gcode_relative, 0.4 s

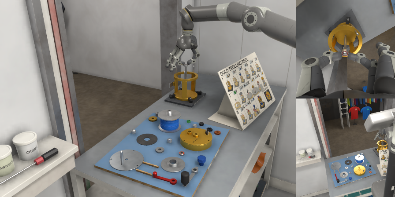R 811 -266 1014, 8 -6 -100, 62 79 0, 14, tips 0 -22 158, 30 97 176, 0 16 160, -30 97 176. Base. Camera 105 1147 1522, 52 -75 -41, -83 -55 -4

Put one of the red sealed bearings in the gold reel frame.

G91 G1 X-0.2 Y-0.2 Z-49.1 A-0.2 B-0.2 C0.0 S0.3
